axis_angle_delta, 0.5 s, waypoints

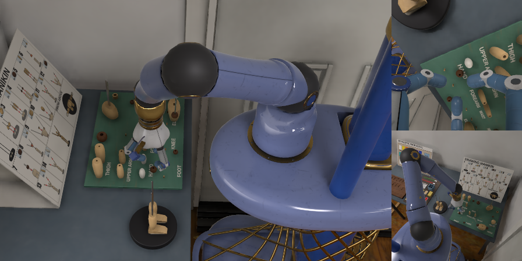R 376 -36 87, -1 0 -100, 59 -81 0, 35, tips 0 -25 133, 22 13 133, -22 13 132. Base. Camera 315 808 1160, -4 -66 -75, -100 1 5

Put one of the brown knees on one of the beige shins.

position: 0.1 -1.6 -2.8; rotation: 0.01 0.00 -1.00 4.2; gripper: 3.5; thumb: 0.0 0.0 0.0; index: 0.0 0.0 0.0; middle: 0.0 0.0 0.0
